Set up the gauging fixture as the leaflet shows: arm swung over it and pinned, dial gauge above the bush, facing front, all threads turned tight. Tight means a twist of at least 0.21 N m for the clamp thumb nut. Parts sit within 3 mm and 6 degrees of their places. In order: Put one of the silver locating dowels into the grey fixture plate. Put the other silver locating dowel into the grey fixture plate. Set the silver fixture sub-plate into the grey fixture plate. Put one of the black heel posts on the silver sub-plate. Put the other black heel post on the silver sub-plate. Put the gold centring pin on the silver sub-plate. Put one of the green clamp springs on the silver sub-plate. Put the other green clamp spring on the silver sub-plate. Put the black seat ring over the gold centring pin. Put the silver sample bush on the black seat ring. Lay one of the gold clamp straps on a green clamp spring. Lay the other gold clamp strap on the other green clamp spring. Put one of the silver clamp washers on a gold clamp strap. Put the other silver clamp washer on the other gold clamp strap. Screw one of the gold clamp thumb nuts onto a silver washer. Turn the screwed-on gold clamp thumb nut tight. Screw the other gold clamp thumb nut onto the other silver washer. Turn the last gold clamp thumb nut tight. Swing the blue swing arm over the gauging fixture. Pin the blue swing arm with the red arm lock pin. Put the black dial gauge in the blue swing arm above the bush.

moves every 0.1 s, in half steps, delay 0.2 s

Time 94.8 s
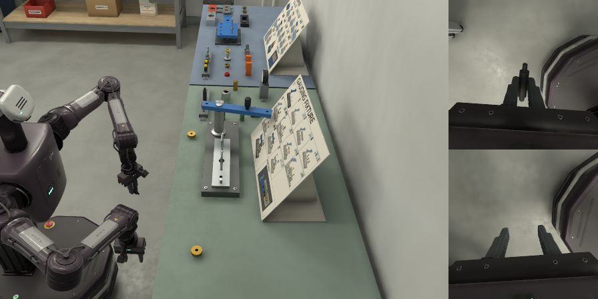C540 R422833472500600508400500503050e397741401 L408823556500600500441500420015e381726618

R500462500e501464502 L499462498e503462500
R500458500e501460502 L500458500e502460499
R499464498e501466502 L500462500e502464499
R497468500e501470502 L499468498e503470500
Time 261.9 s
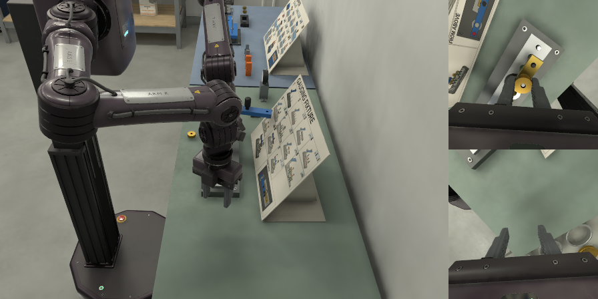C540 R502684413500600500586500448050e439595383 L506702480500600501403500475027e494594542

L497498503500612500500e499504496
L497498503500612500500
Re506502501 L495498504500610500500e495488488
L495498504500600500511e498496494
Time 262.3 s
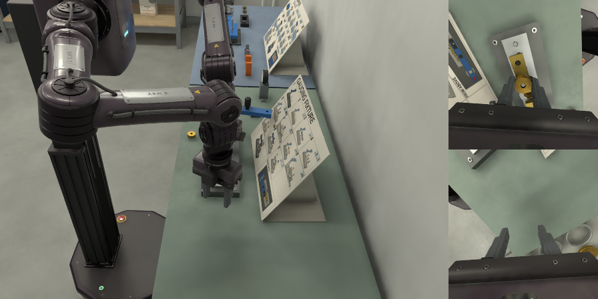C540 R502684413500600500586500448050e439595383 L506702480500600500417500556027e494593542

L497498503500560500500
L497498503500520500500
hold
L497498503500488500500
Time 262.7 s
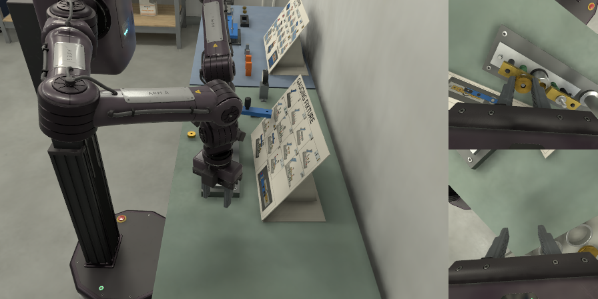C540 R502685413500600500586500448050e439595383 L506702480501600500462500593034e493592542

L498498501500446500500
L498500501500404500500
L498500504500386500500
L498498504500384500500
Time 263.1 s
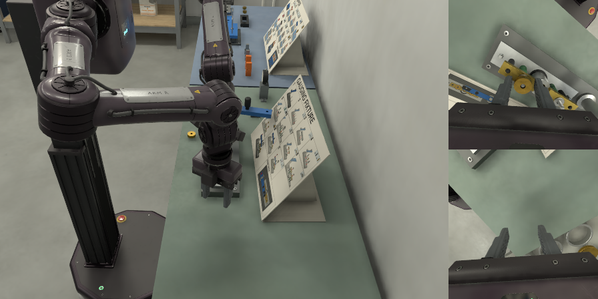C540 R502685413500600500586500448050e439595383 L506702480500600500439500579038e494595543

L498498504500384500500
L498498501500384500500
L498498501500384500500
L497500503500384500500
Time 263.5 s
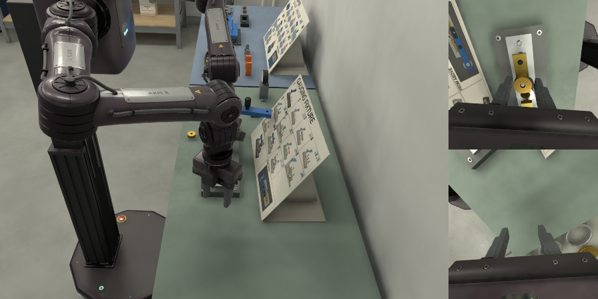C540 R502685414500600500586500448050e439595383 L506702480500600500400500502038e494603546

L497500503500384500500
L497498503502384499500e496520498
L498498504502384499500e499506496
L500498503500386500500e500500497
